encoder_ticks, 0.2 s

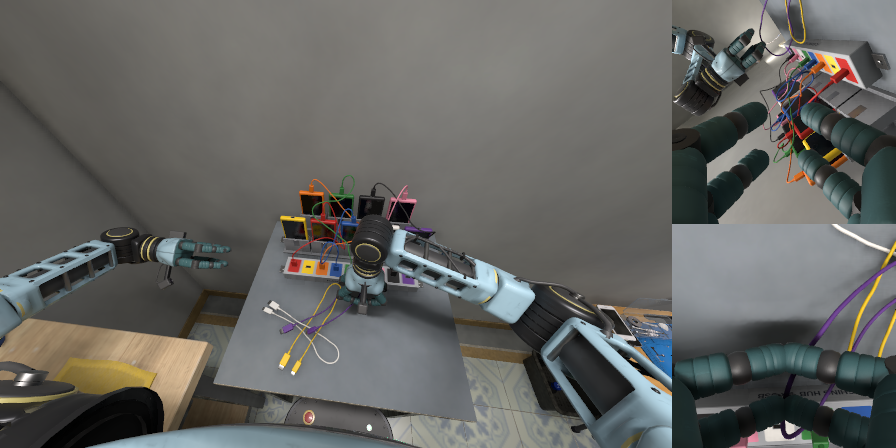R joints 54 21 -73 106 63 -101 -10, 368 -20 84, -7 1 -100, 4 100 1, 0, tips 19 -4 106, 19 5 107, -19 6 109, -19 -5 108. L joints 12 76 -37 77 161 -83 -153, 403 334 150, 11 -97 -21, 58 23 -78, 20, tips 19 18 131, 19 -18 131, -19 -18 131, -19 18 131. Torso joints 743. Base. Camera 131 11 621, 66 8 -75, 13 -99 0
2665,2293,1217,3257,2762,900,1930,0,19,-4,106,19,5,107,-19,6,109,-19,-5,108,2185,2914,1629,2929,3880,1104,312,20,19,18,131,19,-18,131,-19,-18,131,-19,18,131,743,0,0,2048

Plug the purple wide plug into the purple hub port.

2664,2306,1217,3266,2763,900,1919,0,19,12,91,19,-18,79,-19,-18,78,-19,18,78,2186,2913,1629,2928,3879,1104,312,20,19,18,131,19,-18,131,-19,-18,131,-19,19,131,743,0,0,2048
